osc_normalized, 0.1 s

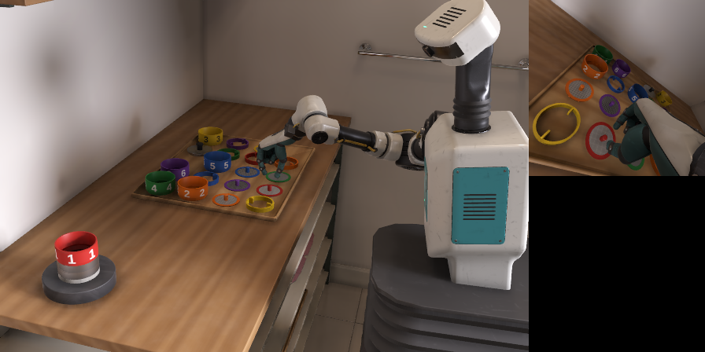R 479 -416 866, 0 0 -100, 97 -26 0, 12, tips 15 28 124, 15 65 125, 6 43 74, -10 40 66, -21 39 60. Base. Camera 239 1063 1543, 16 -89 -42, -98 -19 4

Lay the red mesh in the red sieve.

[0.000, -0.005, -0.065, 0.000, 0.000, 0.000, 0.76, 0.000, 0.000, 0.000, 0.000, 0.000, 0.000, 0.000, 0.000, 0.000, 0.000, 0.000, 0.000, 0.000, 0.000, 0.000, 0.000, 0.000, 0.000]
